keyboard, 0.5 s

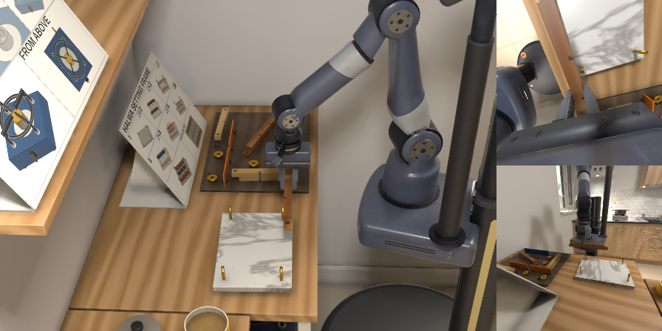R 53 1165 1433, 0 100 2, -100 0 6, 19. Base. Camera 2138, -3 61 79, 100 4 0

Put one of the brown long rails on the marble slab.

> a20 f8 s108 x19
